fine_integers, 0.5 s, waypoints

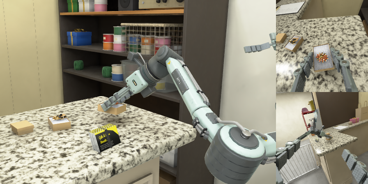R 392 1 1143, 34 94 -7, 84 -33 -42, 116. L 620 468 964, 74 22 -63, 28 -96 0, 50. Camera -69 1002 1218, 71 -66 -24, -68 -73 1
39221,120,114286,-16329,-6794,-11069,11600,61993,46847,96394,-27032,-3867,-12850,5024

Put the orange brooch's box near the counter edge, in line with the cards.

39203,124,114296,-16336,-6789,-11076,11600,51070,41384,95830,-28254,-515,-13344,4726
